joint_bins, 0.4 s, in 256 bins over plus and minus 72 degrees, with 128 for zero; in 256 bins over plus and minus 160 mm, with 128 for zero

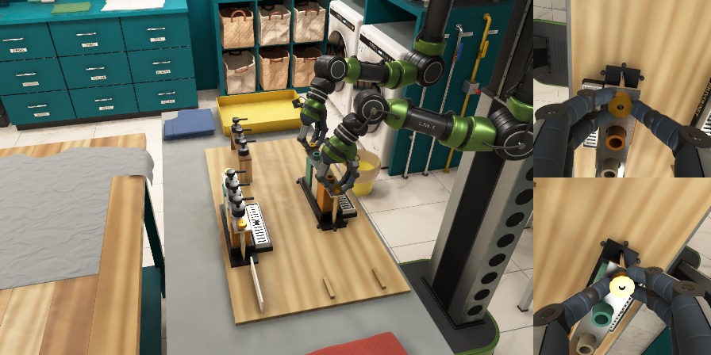R joints -11 -3 108 15 -69 158, 491 -118 152, -2 0 -100, -84 -54 1, 15, tips 0 -18 144, 12 13 146, -12 14 146. L joints -19 -2 108 -14 -69 -158, 493 105 154, -2 0 -100, 100 4 -2, 14, tips 0 16 143, 12 -16 146, -12 -13 145. Torso joints 838. Base. Camera 855 943 835, -16 -79 -59, -98 21 -1

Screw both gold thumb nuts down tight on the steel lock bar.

136 132 123 160 112 75 46 128 116 131 128 136 130 128 138 131 120 132 123 95 112 181 40 128 141 133 128 117 132 128 118 131 128 128 128 128
